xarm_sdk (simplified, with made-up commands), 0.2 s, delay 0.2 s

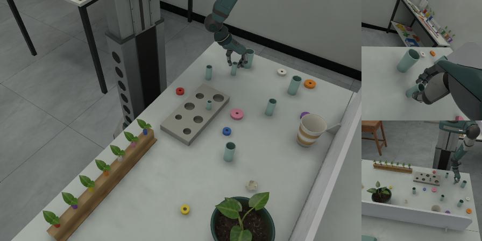R 340 208 61, 0 1 -100, 83 55 0, 21, tips 15 28 125, 24 63 126, 6 65 125. Base. Camera 918 -742 938, -45 46 -76, 72 70 0
arm.set_servo_cartesian([340.0, 208.2, 60.7, 179.9, -0.4, 123.5])
arm.set_gripper_position(188)
arm.move_thumb(15.4, 27.7, 124.6)
arm.move_index(24.1, 62.6, 125.5)
arm.move_middle(6.5, 65.2, 124.9)
base.move(0.0, 0.0, 0.0)

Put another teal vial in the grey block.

arm.set_servo_cartesian([340.0, 205.4, 72.7, 180.0, -0.3, 123.2])
arm.set_gripper_position(40)
arm.move_thumb(15.4, 35.7, 122.8)
arm.move_index(23.6, 60.8, 124.3)
arm.move_middle(6.6, 60.7, 124.0)
